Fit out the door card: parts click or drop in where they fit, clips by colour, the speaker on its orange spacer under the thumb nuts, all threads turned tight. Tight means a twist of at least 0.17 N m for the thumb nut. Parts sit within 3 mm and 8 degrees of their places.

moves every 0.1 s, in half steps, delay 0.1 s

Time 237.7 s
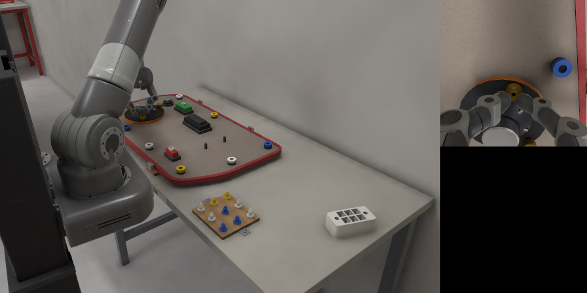C529 R419643583498600510409503458006t500484676i530624657m500513678r470625657e451528495

R500500500500400491500
R500500500500404491500
R500502500500410491500
R500506500501444494500
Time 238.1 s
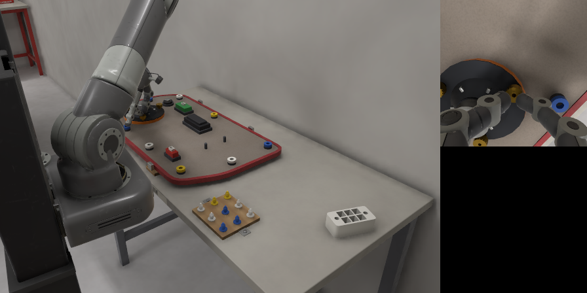C529 R419643583499600509464508407006t500484676i530624657m500513678r470625657e456531496

R500514500501488498500
R501514498500540504500
R502512501500582509500
R499510502500598509500m500503502
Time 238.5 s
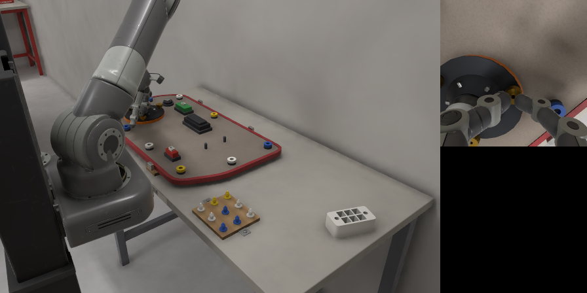C529 R419644583499600509459508409003t500484676i530624657m500510676r470625657e457532496

R497510501500602509500m500505503
R496508502500602509500m500507504
R496508502499602511500m500509505
R497508501499602511500m500511506
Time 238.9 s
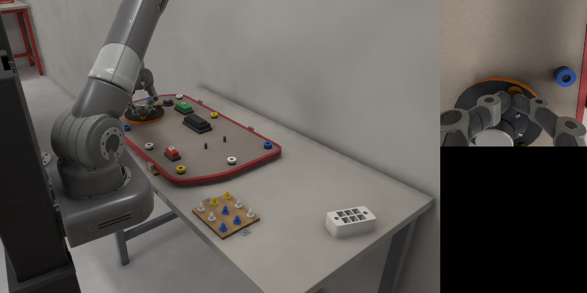C529 R419645583499600509407503463000t500484676i530624657m500507675r470625657e452529496

R497506501500600509500m500513506
R497506501500600509500m500514507
R497508501500602509500m500515507e479494500
R499508502500602509500m500516507
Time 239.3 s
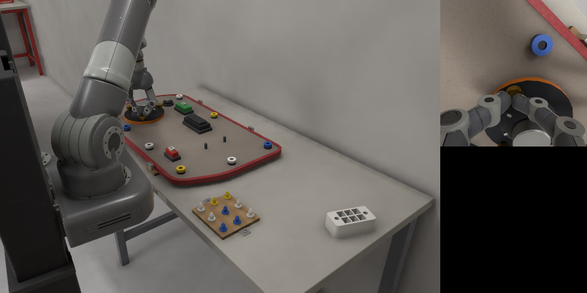C529 R419644583499600509408496539000t500484676i530624657m500507676r470625657e446526495

R499508502500602509500m500518507
R498508503500602509500m500519507
R498508503500602509500m500519506
R498510503500600509500m500520506
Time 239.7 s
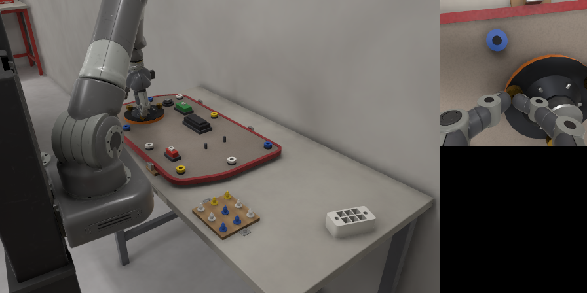C529 R419644583500600509463492592001t500484676i530624657m500509677r470625657e440525495

R498510503500600509500m500520506
R501508503500602509500m500520506
R503510502500602509500m500520506
R506510501500602509500
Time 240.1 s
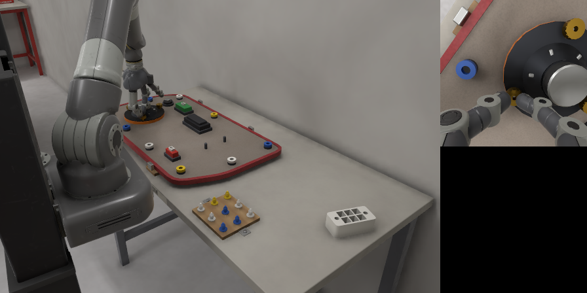C529 R418644583499600509538492592007t500484676i530624657m500514678r470625657e434523494

R506510501498602508500
R506512501498602508500
R504510500500602509500m500502501
R502502501500600509500m500488496
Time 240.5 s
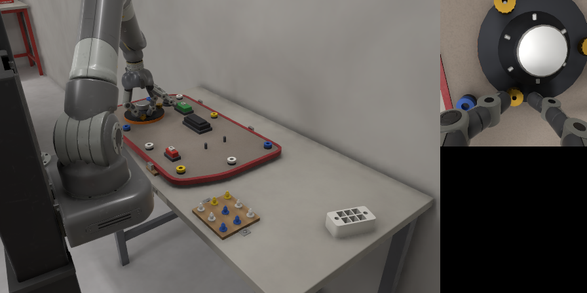C529 R419645583499600508592497539022t500484676i530624657m500530683r470625657e427523494

R501502503500600509500m500485495
R501504503500600509500
R502502501501602507500m500492498
R502504501501602507500t500503499m500492497r500499501
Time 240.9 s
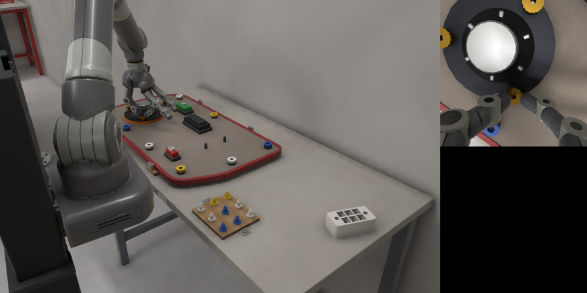C529 R419645583499600508593504463011t500484676i530624657m500518679r470625657e421522494

R499502502500596509500t500505498i500495504m500490496r500497503
R499496502499568506500i500494505r500495504
R499490502499530502500i500494505m500492497r500495504
R496490502501478498500t500503499i500494505m500493498r500496504
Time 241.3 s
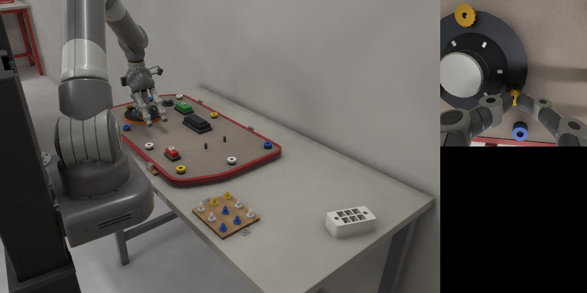C529 R419644583499600508556508418003t500487675i530620661m500514677r470621661e414523494

R497494501501434494500t500503499i500493505m500492497r500493506
R499496502502414492500t500496502i500507494m500499501r500505495
R499498502501412494500m500503502r500505495
R500498500501412494500i500509493r500505496
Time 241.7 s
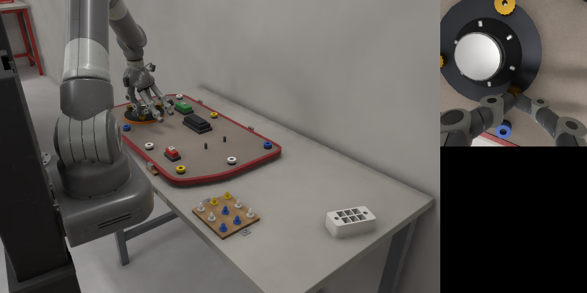C529 R419644583499600509589505455000t500488675i530619662m500511677r470617663e418522493

R501498498502412492500
R499500497500412491500m500501500
R498500499499412493500t500499500r500505496
R502500501499412493500r500504496
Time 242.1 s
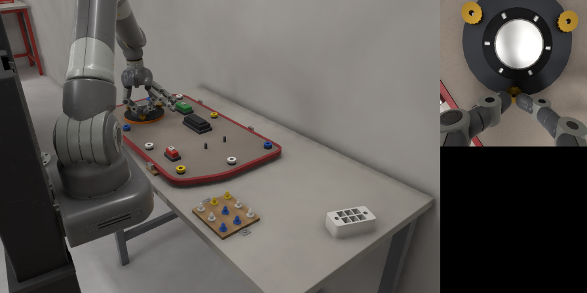C529 R419643583500600509597498522005t500485676i530625657m500513678r470621661e423522493

R502500501501416494500
R500500500502448497500r500504496
R501500498501482498500r500503497
hold
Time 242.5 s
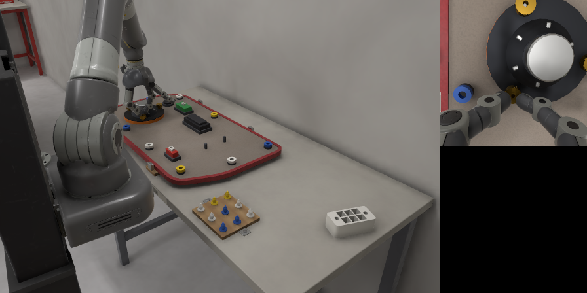C529 R419644583499600509575495566006t500484676i530625657m500513678r470621660e429522494

hold
R500498500500502500500t500497500m500503500r500503497
Rt500489500m500512500
Rt500488500m500512500r500503497
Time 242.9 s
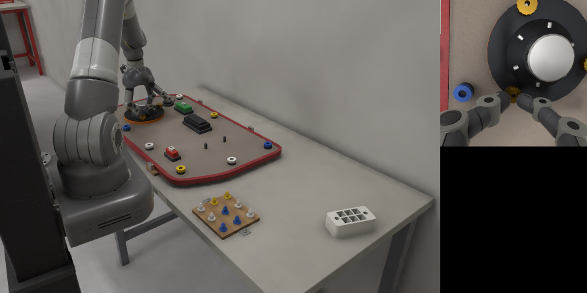C529 R419643583499600509575494566008t500483676i530625657m500515678r470620661e429522494

R500502500r500503497
R500510500r500503497
R500520500r500506494
R500522500
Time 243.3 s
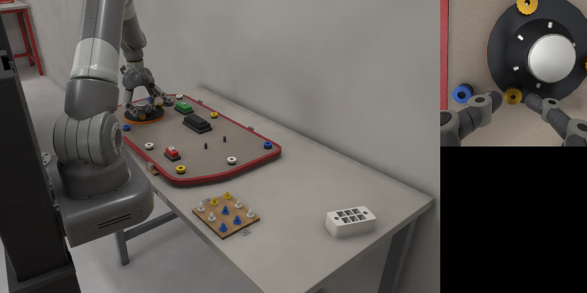C529 R419645583499600509575494566029t500473676i530625657m500525678r470618663e429522494

R500516500r500507494
R498508499
Rr500503497
R501500498r500503497
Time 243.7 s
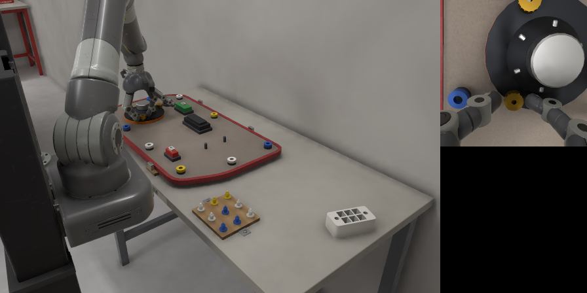C529 R419648583499600509575495566030t500472676i530625657m500526678r470623659e428524496

hold
Rr500505496
hold
Rt500505500m500495500r500503497
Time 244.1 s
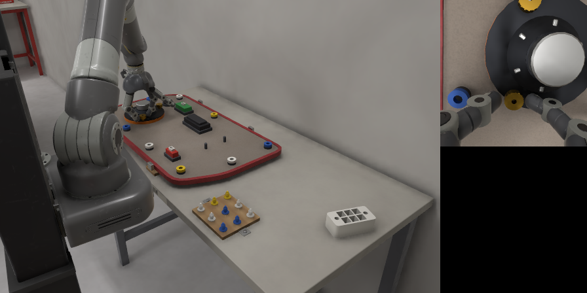C529 R419648583499600509575494566030t500472676i530625657m500526678r470623659e429524495

hold
Rt500505500m500495500
Rt500505500m500498500
Rt500501500
